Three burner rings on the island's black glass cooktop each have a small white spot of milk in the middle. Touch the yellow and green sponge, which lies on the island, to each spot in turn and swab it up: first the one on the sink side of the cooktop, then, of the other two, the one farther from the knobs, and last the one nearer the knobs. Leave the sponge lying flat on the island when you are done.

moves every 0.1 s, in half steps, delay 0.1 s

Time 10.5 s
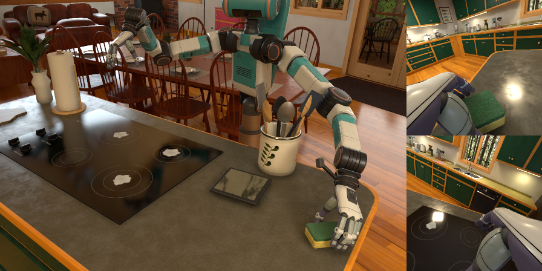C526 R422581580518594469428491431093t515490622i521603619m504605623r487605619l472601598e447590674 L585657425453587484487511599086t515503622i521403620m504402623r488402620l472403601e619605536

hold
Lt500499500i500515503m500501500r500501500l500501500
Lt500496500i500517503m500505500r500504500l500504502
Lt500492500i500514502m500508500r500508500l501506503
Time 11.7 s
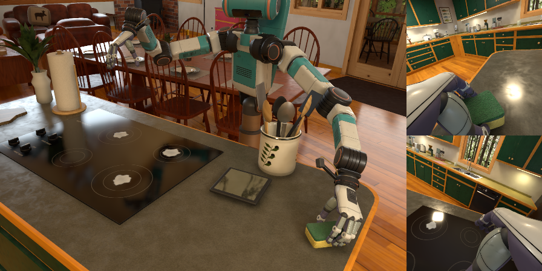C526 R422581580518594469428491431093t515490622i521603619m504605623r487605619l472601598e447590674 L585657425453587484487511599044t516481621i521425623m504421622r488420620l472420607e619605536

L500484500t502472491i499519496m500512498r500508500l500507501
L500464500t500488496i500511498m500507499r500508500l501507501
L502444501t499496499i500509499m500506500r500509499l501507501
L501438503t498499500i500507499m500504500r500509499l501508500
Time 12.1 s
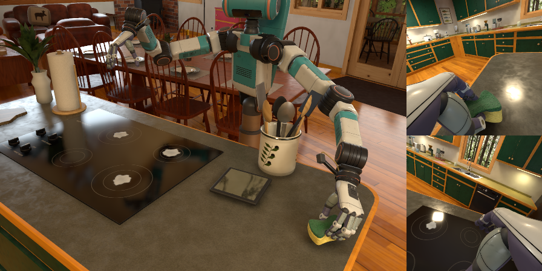C526 R421581580518594469428491431093t515490622i521603619m504605623r487605619l472601598e447590674 L585650424453587484487511598029t518473620i520432622m504428622r487428620l472427608e623601536

L499458502t498498500i500506500r500508499l501507500
L501484503t498497500i500505500m500503500r500507500l500506500e509482500
R500500500 Lt498496500i500504500
R499500502 Lt498495499r501505500
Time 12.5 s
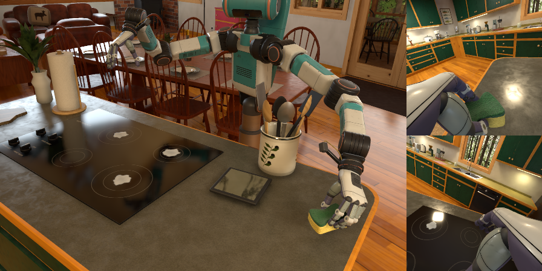C526 R422581580518594469428491431093t515490622i521603619m504605623r487605619l472601598e447590674 L585645425453587484487511598036t517482622i520432623m504430622r487433620l471434608e625597535

Lt498494499m500502500l501503500
L500500500t498494499i500503499
Lr500504499
L503492499
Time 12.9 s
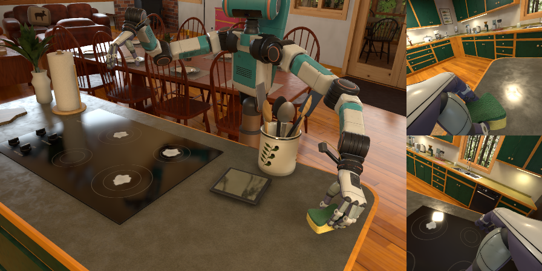C526 R422581580518594469428491432093t515490622i521603619m504605623r487605619l472601598e447590674 L584645424453587484487511599040t516486623i521432623m504430623r488435620l472435608e625597535

L510464498500506504500t499493499
L515434497500512509500
L515414497502516510500i500503500m500501500
L513404497504518509500
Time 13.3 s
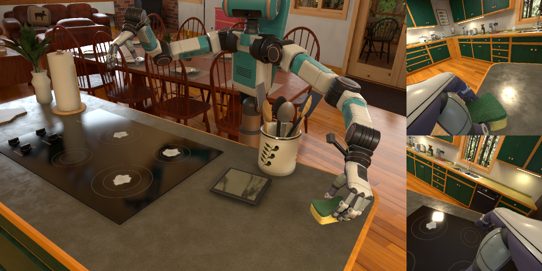C526 R422581580518594469428491431093t515490622i521603619m504605623r487605619l472601598e447590674 L587632424447584488494510599041t517486623i521431623m504430623r487435620l472435608e625593534

L509400500505518507500
L508402502504514504500
L504412506504510502500
L500420509504508500500
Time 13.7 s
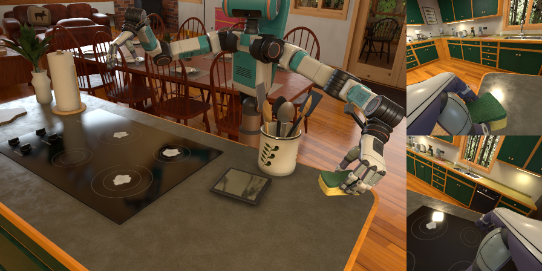C526 R422581580518594469428491431093t515490622i521603619m504605623r487605619l472601598e447590674 L588611425443582497505507600041t517487623i521431623m504430623r487435620l472435608e622584531

L497424510505506498500
L488418514507504495500
L480410521507502490500
R501498503 L468406528506498488500e473482486
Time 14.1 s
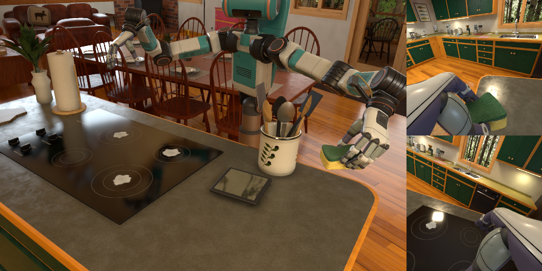C526 R422581581518594469428491432093t515490622i521603619m504605623r487605619l472601598e448590675 L585593428447585503508501600041t517487623i521431623m504430623r487435620l472435608e617578528

L450410533508496484500
R497500496 L434422536510494480500
L425430538511492479500
L414444537508492479500
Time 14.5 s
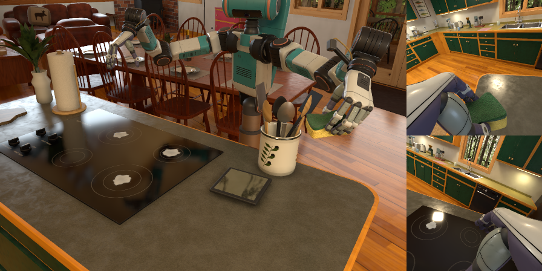C526 R422581580518594469428491431093t515490622i521603619m504605623r487605619l472601598e447590674 L572576436460591508503493600041t517487623i521431623m504430623r487435620l472435608e607574525

L404458534506492483500
L398472529505494485500
L395478525505496489500
L396486524505496491500
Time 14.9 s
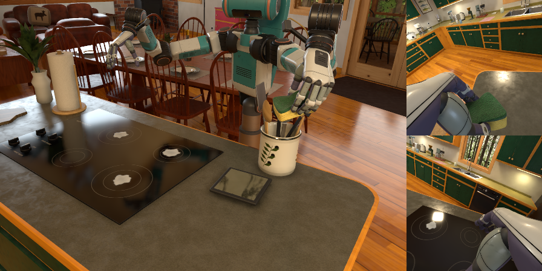C526 R422581580518594469428491431093t515490622i521603619m504605623r487605619l472601598e447590674 L550569442470595510497488599041t517487623i521431623m504430623r487435620l472435608e591570522

L395492521502498492500
L393498520500498496500
L393504520500498496500
L396508519499498497500
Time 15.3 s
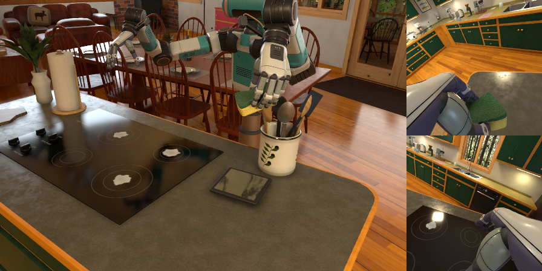C526 R422581580518594469428491431093t515490622i521603619m504605623r487605619l472601598e447590674 L527569447475596511494487599041t517487623i521431623m504430623r487435620l472435608e574567523

L397512517498498499500
L397516517498496499500
L398520520498496499500
L400526521496496500500
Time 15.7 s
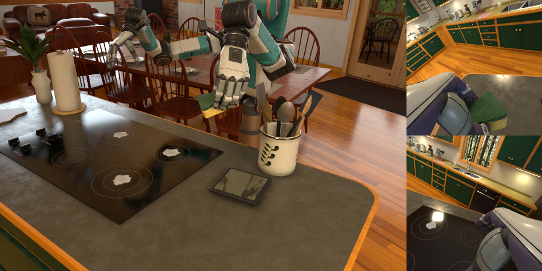C526 R422581580518594469428491432093t515490622i521603619m504605623r487605619l472601598e447590674 L504573450475596509492488599041t517487623i521431623m504430623r487435620l472435608e558565527

L401530519493496501500
L403534523493494501500
L406538526493494501500
L409546530492494503500
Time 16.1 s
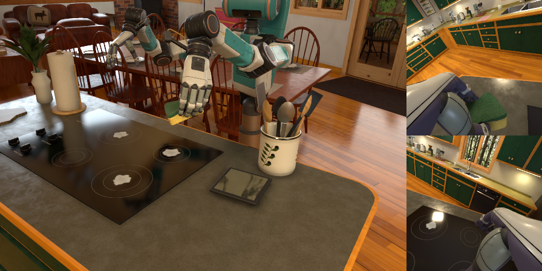C526 R421581580518594469428491431093t515490622i521603619m504605623r487605619l472601598e447590674 L481581455475597504488493599041t517487623i521431623m504430623r487435620l472435608e544565533

L415552531492492503500
L418556533490492502500
L419562535487492503500
L425568538489494504500
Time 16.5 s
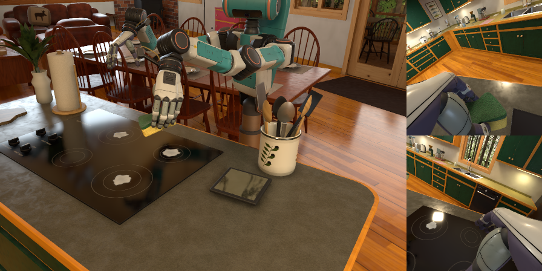C526 R421581580518594469428491431093t515490622i521603619m504605623r487605619l472601598e447590674 L463594462474596495481501598041t517487623i521431623m504430623r487435620l472435608e533571540

L431570539488496505500
L439574541488496505500
L443580541490500506500
L448582541489506508500
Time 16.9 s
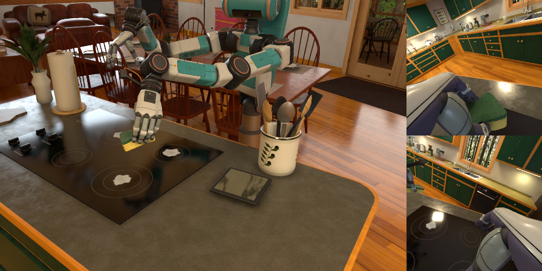C526 R421581580518594469428491432093t515490622i521603619m504605623r487605619l472601598e447590674 L448610470470594486479508598041t517487623i521431623m504430623r487435620l472435608e527582545

R503498499 L455584540491510509500
L460586540495514511500e510560507
L460588538496520512500e515558505
L463590537498524513500e517558506
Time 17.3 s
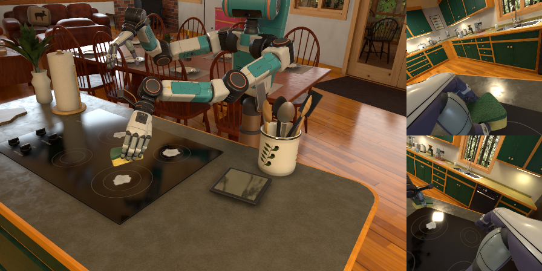C526 R422581580518594469428491431093t515490622i521603619m504605623r487605619l472601598e447590674 L438630479462591485489512599041t517487623i521431623m504430623r487435620l472435608e528596547

L467592535500526513500
L472586528500524513500
L477578524502520510500
L480562517502512505500
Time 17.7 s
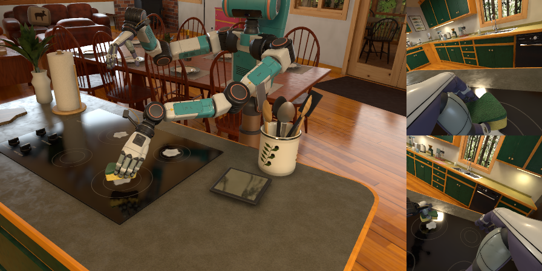C526 R422581580518594469428491431093t515490622i521603619m504605623r487605619l472601598e447590674 L431649486452587493506511599041t517487623i521431623m504430623r487435620l472435608e530606550

L486548511501506503500
L494528517
L503508526
L505504534500500500500
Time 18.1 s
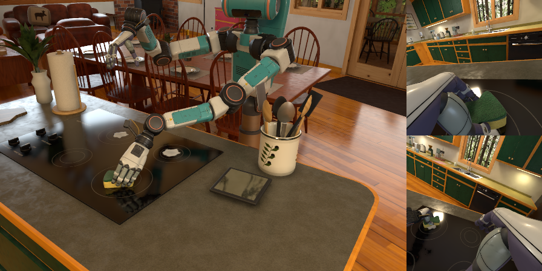C526 R421581580518594470428492432093t515490622i521603619m504605623r487605619l472601598e447590674 L428656490450587494509511599041t517486623i521431623m504430623r487435620l472435608e529609553

R502498501 L506502537
L504502536
R499500497 L504502531
L507502530
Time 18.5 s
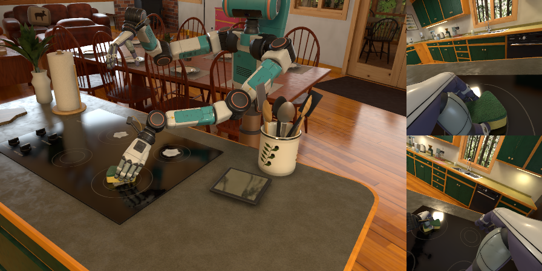C526 R421581580518594470428492431093t515490622i521603619m504605623r487605619l472601598e448590674 L429656497450587494509512599041t517486623i521431623m504430623r487435620l472435608e534614552

R502498501 L505502534e516514495
L501486534e513506493
L495466531502504501500
R501498503 L485454544500510500500
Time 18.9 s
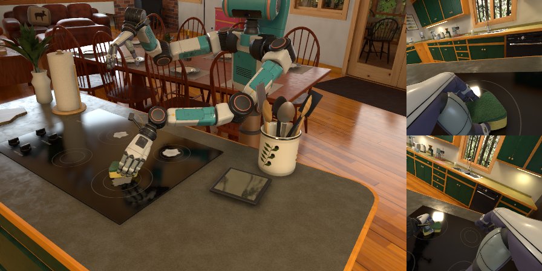C526 R421581580518594470428492431093t515490622i521603619m504605623r487605619l472601598e447590674 L429653504450586495510511599041t517487623i521431623m504430623r487435620l472435608e536616551

L477456562500516500500
L474468583500522500500
L480482593501524498500
L489496597501526498500e509516505
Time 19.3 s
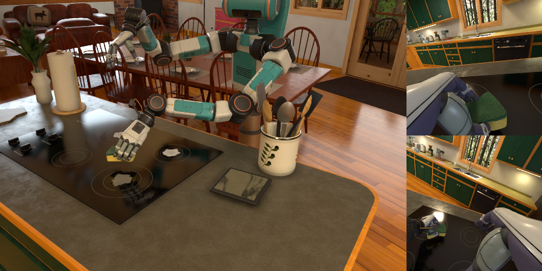C526 R421581580518594469428491431093t515490622i521603619m504605623r487605619l472601598e447590674 L424646521450587502525511596041t517487623i521431623m504430623r487435620l472435608e536617552

L499508596500524500500e516520504
L504524581500518500500e517524506
L505536561502512501500
L502538539502508501500
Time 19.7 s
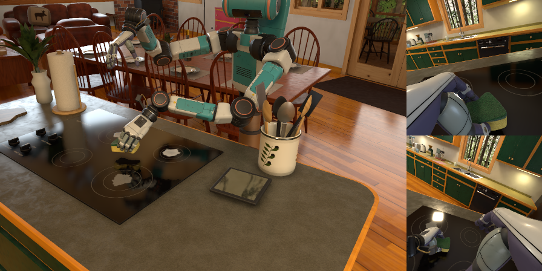C526 R422581580518594469428491431093t515490622i521603619m504605623r487605619l472601598e447590674 L424651540451587509538511592041t517487623i521431623m504430623r487435620l472435608e539623554

L502534523
L501520512
hold
L500500500
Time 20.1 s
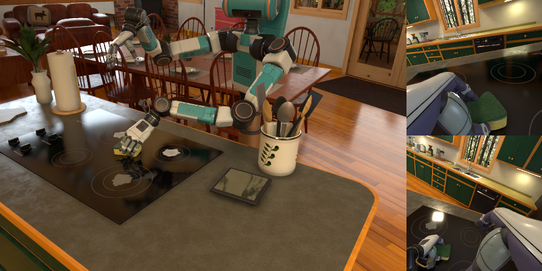C526 R421581580518594469428491431093t515490622i521603619m504605623r487605619l472601598e447590674 L424655543451587511540511591041t517487623i521431623m504430623r487435620l472435608e540625555

hold
hold
hold
R500500500t500501500i500499500m500499500r500499500l500499500 L499500502l501501500
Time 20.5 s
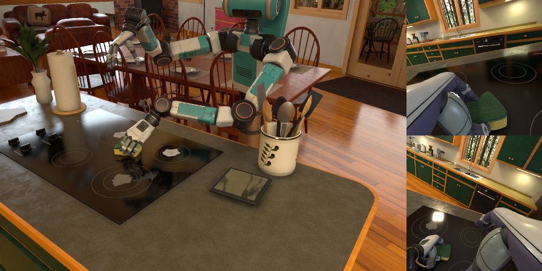C526 R422581580518594469428491431093t515490622i521603619m504605623r487605619l472601598e447590674 L424655542451587511539511591041t517487623i521431623m504430623r487435620l472435608e540625555

Rt500504500i500496501m500495500r500496500l500497502 Lt498497500i501498500m500496500r500496500l500495500
Rt500505500r500495500 Lt498507500i501485500m500484501r500481501l498481498
R499500502t500505500m500495500r500495500 Lt498514499i500475498m500476500r501474501l500475496
Rm500497500l500498501 Lt498514499i500476497m501479500r501473498l500478495
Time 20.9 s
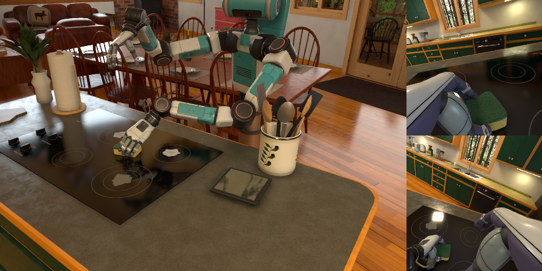C526 R422581580518594469428491432090t515495622i521600620m504600623r488600620l472599600e447590674 L424656543451587511540511591062t516494623i521417623m503416624r487419622l471419607e540625555

Rt500502500 Lt499511499i500484497m501486499r501482498l502488496
R503498499t501500500i500504499m500499500 Lt500504500i500494499r500491498l501492497
Rt500507501i500501500m500498500 Lt500501500l500495498
Rt500501500i500503499m500499500l500502499 Ll500496498
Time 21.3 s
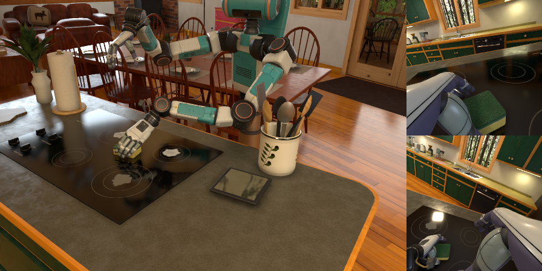C526 R421581580518594469428491432088t515497622i521602619m504598623r488599620l472597601e447590674 L424656543451587511540511591086t515503622i521402621m504403623r488401619l472405602e540625555

Ri500498501l501500500
Ri500497501l500499500 L500498500
Ri500497501 L501482498
R501500498t500499500i500497501 L499458497
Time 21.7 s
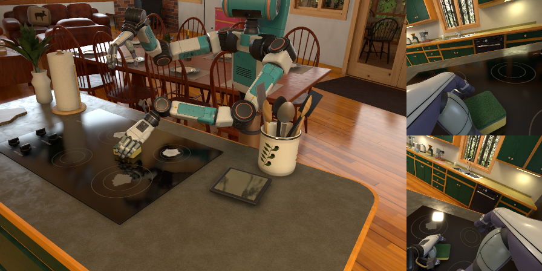C526 R422581580518594469428491431085t515498622i521599620m504598623r488599620l472597601e447590674 L424654543451587511539511591086t515503622i521402621m504402623r488401619l472403601e540625555

R502518487503494504500l501498501 L494440486
R505544473506486505500 L490430470499498497500
R506568458508480506500 L483434444
R507578452508478506500 L476442423e473444482
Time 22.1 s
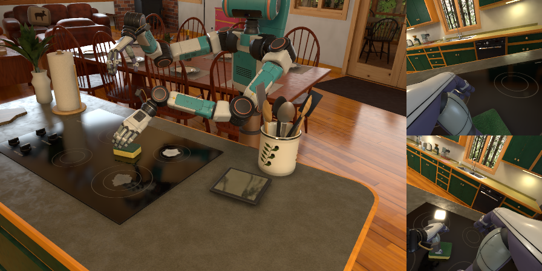C526 R422590575517595475435492425085t515497622i521598621m504598623r488599620l473595602e449593671 L421640535452587510539511592086t515503622i521402621m504402623r488401619l472403601e536618552

R507584447510476507500l500501500 L476450410e473440482
R507586445511474510500 L482454403
R509586446509474509500l499502499 L486456408500500500500
R509586446508474511500 L488454413
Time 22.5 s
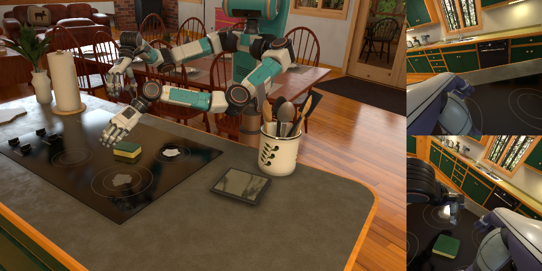C526 R424609563515598485451495413085t515497622i521598621m504598623r488599620l472596601e453598662 L417630515452587510539510591086t515503622i521402621m504402623r488401619l472403601e530604549

R508590444508474511500 L490460427500502500500
R509586442508474511500 L495466439
R509580446507476513500 L500476464
R507576452506478514500 L501490489
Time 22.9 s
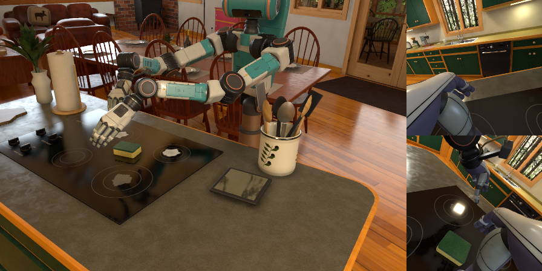C526 R425629551509599494470497405085t515497622i521598621m504598623r488599620l472597601e459600650 L416623502453587511540510591086t515503622i521402621m504402623r488401619l472403601e525594550

R506566461505482512500
R506552470503486508500
R505530482501492507500
R501510494
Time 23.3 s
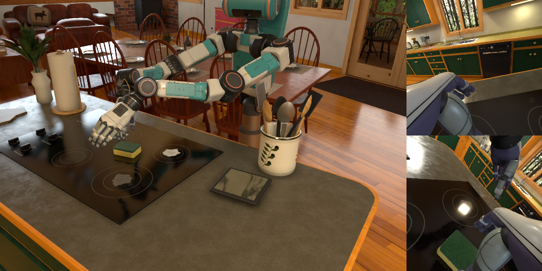C526 R426641544503600498481499402085t515497622i521598621m504598623r488599620l472597601e464600641 L415623502452587511540510591086t515503622i521402621m504402623r488401619l472403601e525594550

R500500500
hold
hold
hold
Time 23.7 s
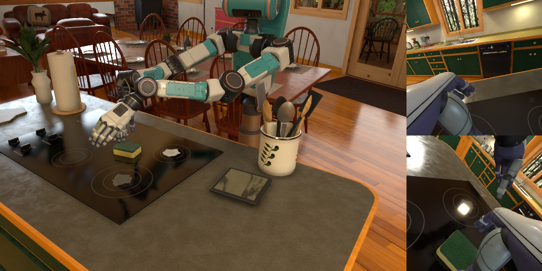C526 R426641544502600498481498402085t515497622i521598621m504598623r488599620l472597601e464600641 L415623502452587511540510591086t515503622i521402621m504402623r488401619l472403601e525594550

R500498500
hold
R501498498
hold
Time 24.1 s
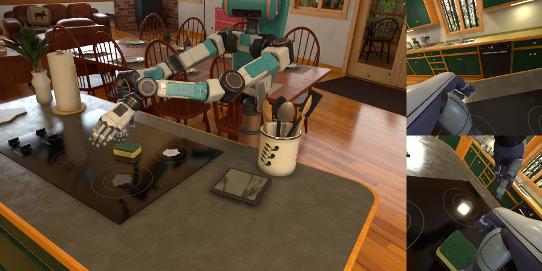C526 R426641544502600498481498402085t515497622i521598621m504598623r488599620l472597601e465600641 L415623502452587511540510591086t515503622i521402621m504402623r488401619l472403601e525594550

hold
hold
R499510497500514500500
R498526495500528500500
